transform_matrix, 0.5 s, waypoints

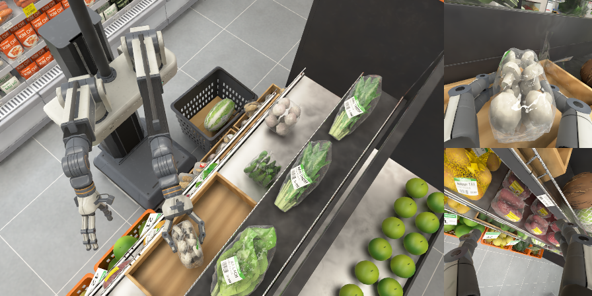R 526 -495 39, 53 -36 -77, 40 -69 60, 125, tips 0 -72 145, 12 71 147, -12 71 146. L 780 -351 101, 80 -49 -35, -50 -86 5, 62, tips 0 43 145, 12 -36 146, -12 -38 146. Camera 965 -473 1196, -25 36 -90, 77 63 3
right matrix: 0.747 0.402 0.529 0.526 0.628 -0.688 -0.364 -0.495 0.218 0.604 -0.766 0.039; gripper: 0.125; thumb: 0.000 -0.072 0.145; index: 0.012 0.071 0.147; middle: -0.012 0.071 0.146
left matrix: 0.323 -0.504 0.801 0.780 -0.136 -0.862 -0.488 -0.351 0.937 0.049 -0.347 0.101; gripper: 0.062; thumb: 0.000 0.043 0.145; index: 0.012 -0.036 0.146; middle: -0.012 -0.038 0.146

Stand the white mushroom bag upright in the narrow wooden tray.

right gripper: 0.126; middle: -0.012 0.071 0.147
left matrix: 0.324 -0.504 0.801 0.780 -0.135 -0.862 -0.488 -0.351 0.936 0.050 -0.347 0.079; gripper: 0.047; thumb: 0.000 0.030 0.144; index: 0.012 -0.025 0.145; middle: -0.012 -0.026 0.145
